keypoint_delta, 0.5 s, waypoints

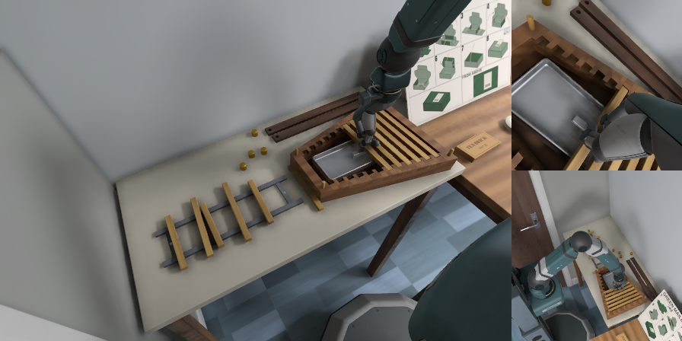R 245 543 497, 22 83 -51, -31 56 77, 0, tips 34 62 108, 20 42 64, 5 42 113. Base. Camera 594, -7 78 63, 100 9 0

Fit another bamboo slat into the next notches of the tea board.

R501486501t500500500i500499500m500501500 B500500500
